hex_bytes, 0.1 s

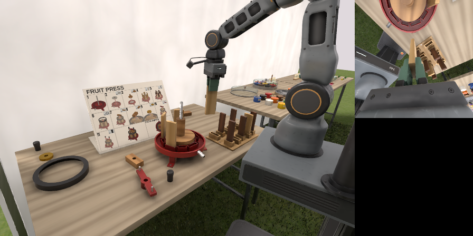R 154 198 822, 1 100 1, -24 0 97, 11. Base. Camera 500, 1 38 92, 100 -3 0

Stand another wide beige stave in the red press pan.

8F477B83D80E7FE736EF6800800800
